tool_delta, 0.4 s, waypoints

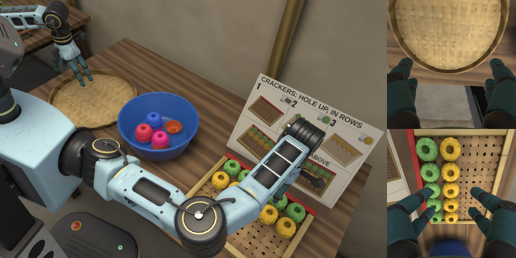R 277 721 430, -1 100 1, -64 0 -77, 56, tips 19 -36 131, 19 36 131, -19 36 131, -19 -36 131. L -392 716 872, 0 100 0, 83 0 -55, 112, tips 19 66 131, 19 -66 131, -19 -66 131, -19 66 131. Base. Camera 908, 5 75 66, 100 -6 0

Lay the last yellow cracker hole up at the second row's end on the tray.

R526501486500501500501t500500500i500501500m500501500r500499500 L500500500500500500500t500500500i500500500m500500500 B500500500
